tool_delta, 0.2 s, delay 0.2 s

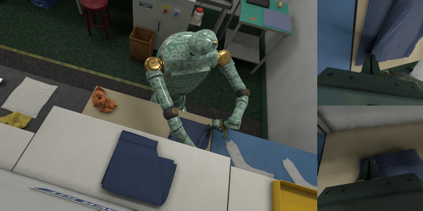R 262 1165 66, -30 67 -68, -95 -17 26, 4. L 489 1169 433, -46 88 13, -85 -48 24, 3. Base. Camera 1198, 9 89 46, 99 -10 0

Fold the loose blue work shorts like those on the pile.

R498495500500500500498 L498488496494500500502 B500500500
